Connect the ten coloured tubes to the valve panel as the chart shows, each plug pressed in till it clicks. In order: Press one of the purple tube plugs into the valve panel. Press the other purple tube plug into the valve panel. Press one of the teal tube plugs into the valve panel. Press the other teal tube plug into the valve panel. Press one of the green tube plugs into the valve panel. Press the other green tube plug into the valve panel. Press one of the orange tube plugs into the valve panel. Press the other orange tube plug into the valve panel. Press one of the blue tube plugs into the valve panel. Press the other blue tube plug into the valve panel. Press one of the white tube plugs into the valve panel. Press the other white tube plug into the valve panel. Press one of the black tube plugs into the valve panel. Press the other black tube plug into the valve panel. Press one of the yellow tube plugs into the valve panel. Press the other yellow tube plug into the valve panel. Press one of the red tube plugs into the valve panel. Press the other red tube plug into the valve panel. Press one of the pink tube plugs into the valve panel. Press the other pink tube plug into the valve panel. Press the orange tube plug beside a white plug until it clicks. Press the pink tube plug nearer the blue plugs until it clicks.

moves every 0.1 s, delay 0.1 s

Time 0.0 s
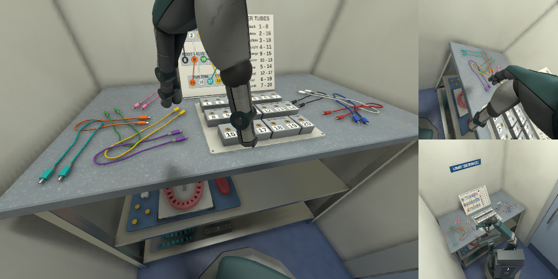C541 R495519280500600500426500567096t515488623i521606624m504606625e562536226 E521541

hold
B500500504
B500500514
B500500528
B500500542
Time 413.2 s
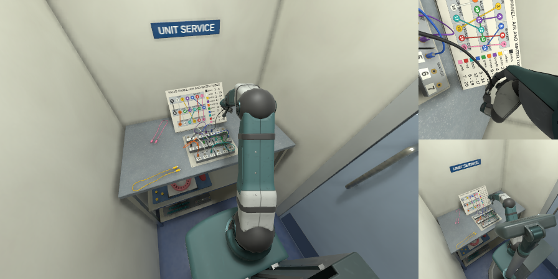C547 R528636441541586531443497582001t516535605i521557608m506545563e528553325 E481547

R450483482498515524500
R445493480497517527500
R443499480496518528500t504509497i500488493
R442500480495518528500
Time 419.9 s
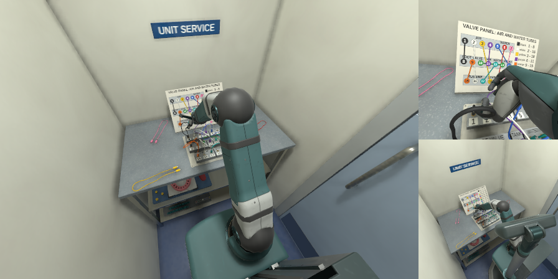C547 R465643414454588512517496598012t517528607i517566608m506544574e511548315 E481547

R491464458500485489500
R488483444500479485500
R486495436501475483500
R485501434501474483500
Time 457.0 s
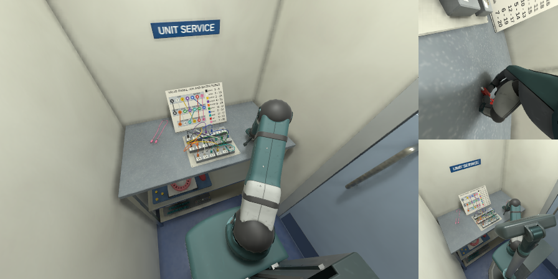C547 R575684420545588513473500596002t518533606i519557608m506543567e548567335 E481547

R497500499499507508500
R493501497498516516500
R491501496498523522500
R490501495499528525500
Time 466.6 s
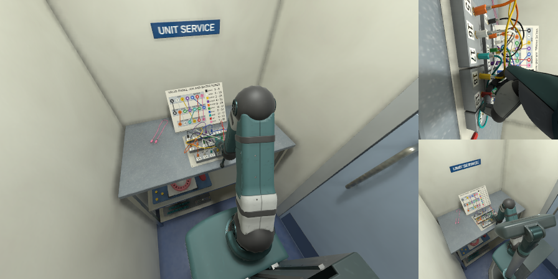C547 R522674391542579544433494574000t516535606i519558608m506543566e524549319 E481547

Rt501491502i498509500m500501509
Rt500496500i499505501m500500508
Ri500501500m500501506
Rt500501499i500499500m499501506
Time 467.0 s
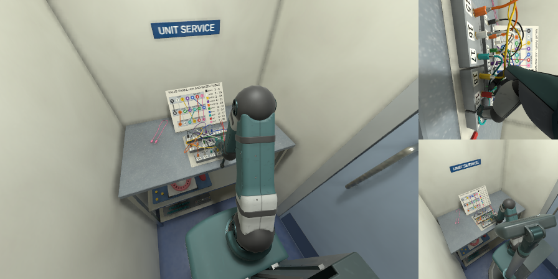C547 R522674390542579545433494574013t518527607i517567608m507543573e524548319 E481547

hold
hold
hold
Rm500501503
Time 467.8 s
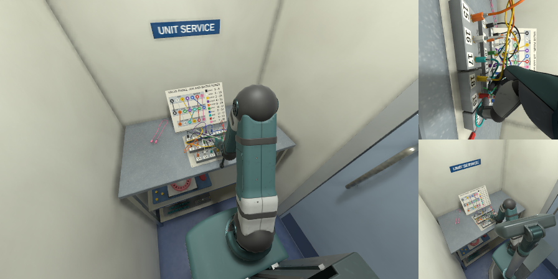C547 R520671388541579545431494573012t518528607i517566608m506544578e524547316 E481547

R491452490t499490500i499510500m500500498
R496445496500499500500t498491500
R499440499499500500500t499490502i499510502m500500498
R501438500t499489509i499508508m500500498
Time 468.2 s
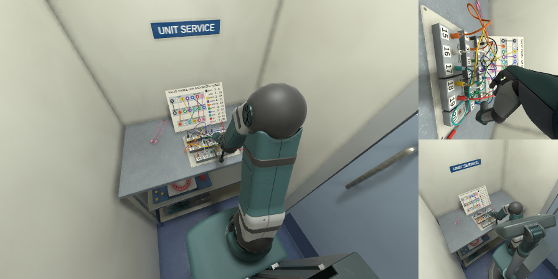C547 R517650385540579547430494571026t516519607i516575608m506544576e525536296 E481547

R507443501497506505500t500493507i499508509
R518452502493516513500t500492511i500507513
R528470503490525519500t500492510
R534492503489530522500i500504506
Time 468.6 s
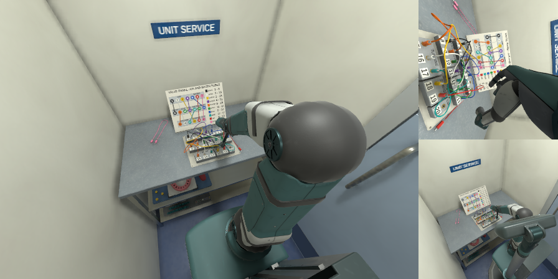C547 R521628385536586535442491581041t516509617i515586620m506544574e528532275 E481547

R534517503489530521500
R531539502491527518500
R526554501494523515500
R522559501495520512500
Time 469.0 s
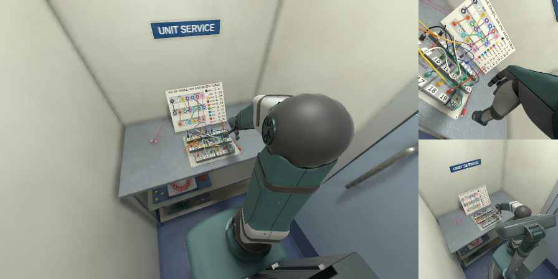C547 R533638385518598511481493598048t516504624i515589624m506544574e529532281 E481547

R520559500496517510500
R518558500497516509500
R515550499497514508500
R512537499498510506500
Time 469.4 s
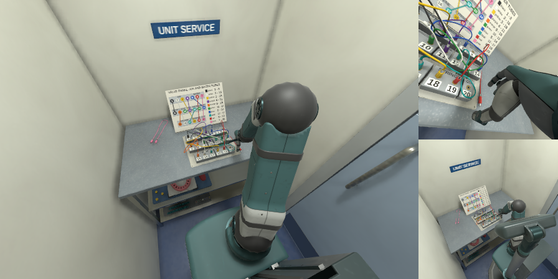C547 R540662385504600502507498600048t516504623i515589624m506544574e533538300 E481547

R508522499499506503500
R504510499
hold
hold
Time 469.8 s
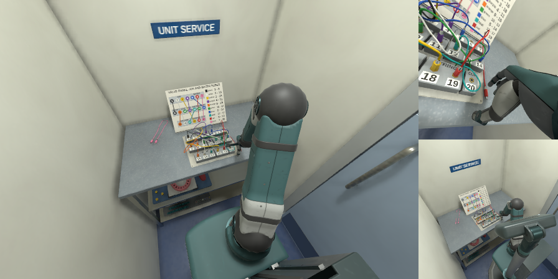C547 R542670385500600500515500599048t516504623i515589624m506544574e535542310 E481547

hold
R502505498500501500500
R503511497
R502517497
R501520499
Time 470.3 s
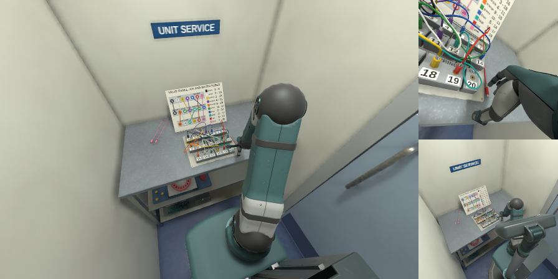C547 R543673384500600500515500599048t516504623i515589624m506544574e535543311 E481547

R505518502500501500500
R510514505500502500500
R515509508500503500500
R519506509500504500500
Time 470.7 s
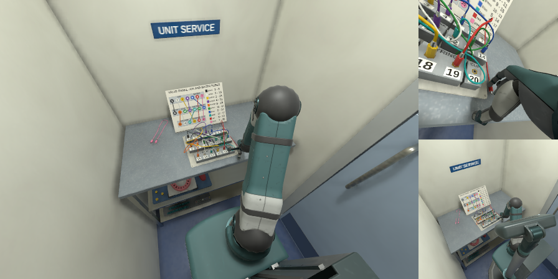C547 R546679385500600500517500599047t516504623i516588624m506544574e537547317 E481547

R522503511500505500500
R524500512500505500500i500501500
R522497511500504500500
R519493508500503500500
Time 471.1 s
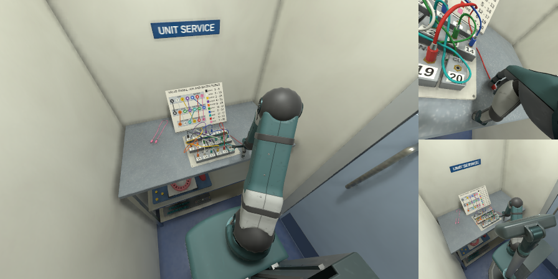C547 R554681390500600499524501597048t516504623i515589624m506544574e541550320 E481547

R509486504
R501481500
R498486498
hold
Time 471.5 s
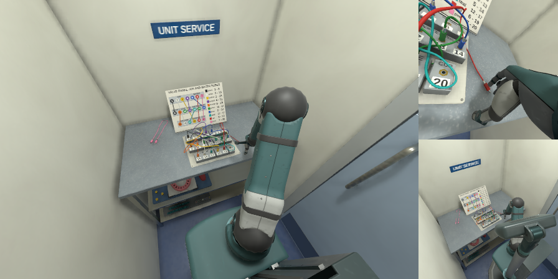C547 R557675391500600500526500597048t516504623i515589624m506544574e542548317 E481547

hold
hold
Rt500502498i500497495
Rt501509492i501488484
Rt500512483
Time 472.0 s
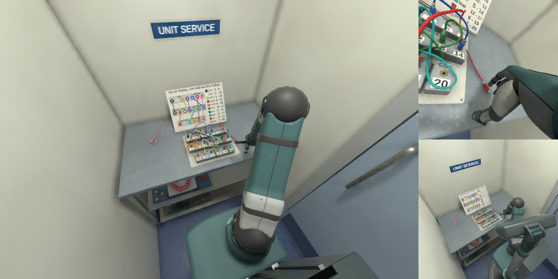C547 R557674391500600500525500597047t516504623i515588623m506544574e541547316 E481547

Rt500510485i501490489
Rt500509490i501491496
Rt501509497i501494499
Rt500505499i500495500
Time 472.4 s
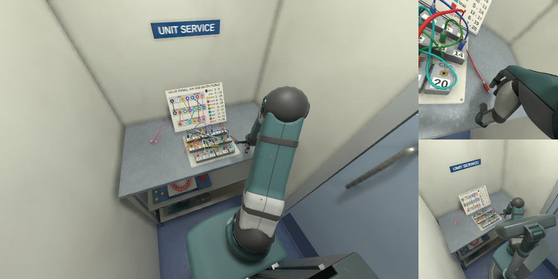C547 R557674391500600500525500597027t516517607i517574608m506544574e541547316 E481547

Rt500503500i500497500
hold
hold
hold
Rt500501499i500497499m500500499
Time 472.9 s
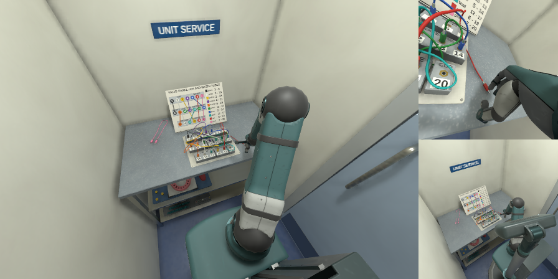C547 R557674391500600500525500597018t516523607i517568608m506544574e541547316 E481547

Rt501503500i500499500m500499500
Rt500501499i500498499
R500501502500499499500t501502500i500501500m500500501
R503505511500497498500t500501500
R507510521500496497500
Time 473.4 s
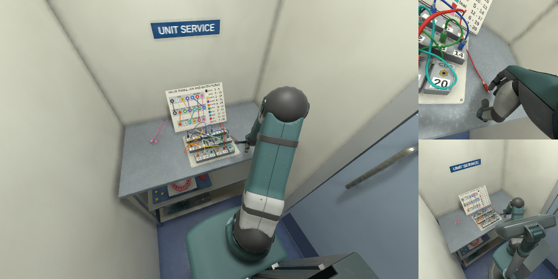C547 R557675392501600500524500597015t517525606i517567607m506543574e541548317 E481547

R509515528499495496500
R509518528499494496500
R506519518500496497500
R503519508500498498500
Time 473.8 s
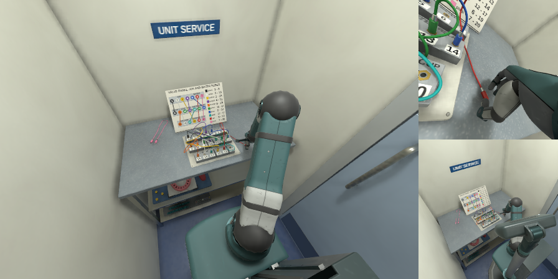C547 R561681402506600498517501599015t517526606i517568607m506544575e544555325 E481547

R501512501
hold
hold
Rt500505500i500496500
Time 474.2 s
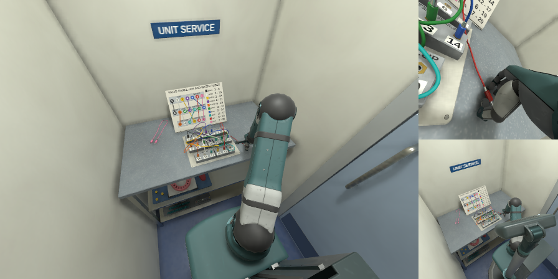C547 R561685403507600498516500599015t517526606i517568607m506544575e545559329 E481547

hold
Rt501504500i501496500
Rt501502500i501495500
hold
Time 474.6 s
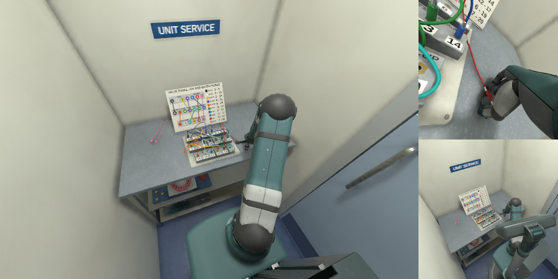C547 R561685403507600499516500599009t517530606i518564607m506543575e545559328 E481547

Rt500502500i500496500
Rt500502500i500495500
Rt500503500
Rt500499499i500499499
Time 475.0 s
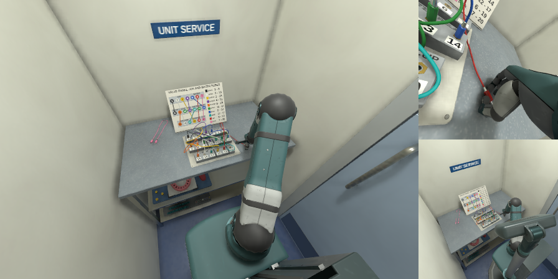C547 R561685403507600499516500599005t518532607i518560608m506543575e545558328 E481547

Rt500501498i500498498m500500498
Rt501504497i501496497m500500497
Rt501505498m500500497
Rt501506498i501495498m500500497
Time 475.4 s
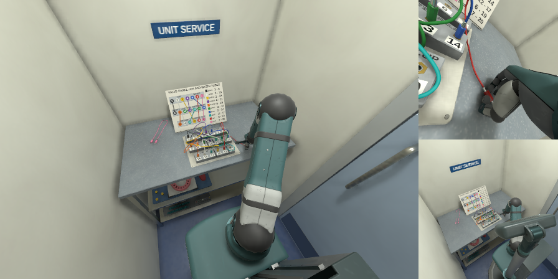C547 R561685403507600499516500599003t518533605i519558606m506544572e545558328 E481547

Rm500500497
Ri501495499m500500497
Rt500505498m500500497
Ri501494498m500500497
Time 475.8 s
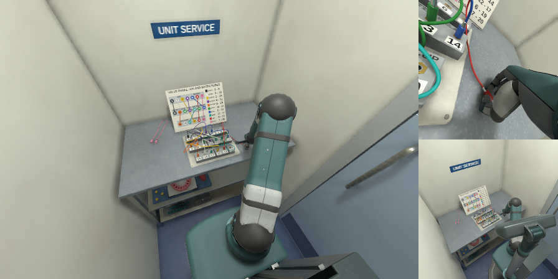C547 R561685403507600499516500599002t518534605i519558607m506544569e545559328 E481547

Rt500506498m500500497
hold
R500498500t501507497i501493496m500500497
R500486500t502510496i502490495
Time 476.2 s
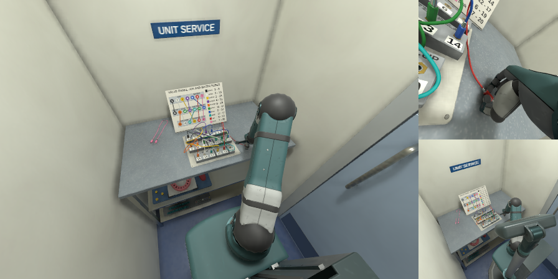C547 R561685403507600499516500599001t517534606i519557607m506544566e545559328 E481547

R500471500m500501498
R500453500i501490495
R500441500500500500500t502510495m500501499
R500435500
